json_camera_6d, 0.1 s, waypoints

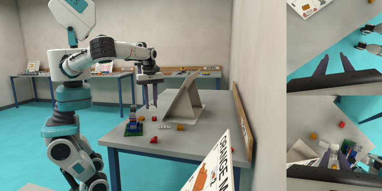R 41 53 1000, 6 97 23, -98 10 -19, 30. L 0 -120 1528, 5 97 22, -74 18 -65, 48. Base. Camera 411, -5 -97 -22
{"right": {"position": [0.041, 0.053, 1.000], "rotation": [0.208, 0.212, -0.955, -0.976, 0.103, -0.190], "gripper": 0.030}, "left": {"position": [0.000, -0.120, 1.528], "rotation": [0.676, 0.135, -0.724, -0.735, 0.184, -0.652], "gripper": 0.048}, "base": [0.000, 0.000, 0.000]}

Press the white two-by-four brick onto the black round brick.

{"right": {"position": [-0.015, 0.035, 1.006], "rotation": [0.044, 0.226, -0.973, -0.998, 0.059, -0.031], "gripper": 0.020}, "left": {"position": [0.000, -0.120, 1.528], "rotation": [0.677, 0.130, -0.725, -0.735, 0.186, -0.653], "gripper": 0.048}, "base": [0.000, 0.000, 0.000]}
